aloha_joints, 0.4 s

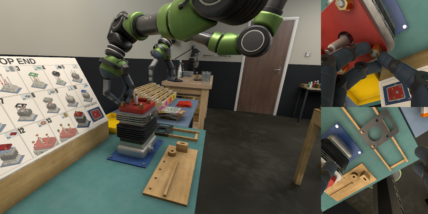R joints 14 9 98 39 -96 110, 537 -265 266, 0 0 -100, -44 -90 0, 105, tips 0 -62 146, 12 61 147, -12 61 147. L joints -28 27 64 -28 -89 -97, 584 -15 210, -12 -17 -98, 55 81 -21, 0, tips 0 12 144, 12 -14 147, -12 4 140. Torso joints 844. Base. Camera 252 468 354, 35 -90 -27, -93 -37 4
[-0.480, 0.480, 1.125, -0.489, -1.546, -1.687, 0.00, 0.000, 0.012, 0.144, 0.012, -0.014, 0.147, -0.012, 0.004, 0.140, 0.248, 0.165, 1.716, 0.684, -1.679, 1.925, 0.83, 0.000, -0.062, 0.146, 0.012, 0.061, 0.147, -0.012, 0.061, 0.147, 0.844, 0.000, 0.000, 0.000]

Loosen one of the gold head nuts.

[-0.500, 0.448, 1.269, -0.514, -1.588, -1.796, 0.02, 0.000, 0.012, 0.142, 0.012, -0.016, 0.146, -0.012, 0.002, 0.140, 0.247, 0.166, 1.714, 0.684, -1.678, 1.925, 0.84, 0.000, -0.062, 0.146, 0.012, 0.061, 0.147, -0.012, 0.061, 0.147, 0.844, 0.000, 0.000, 0.000]
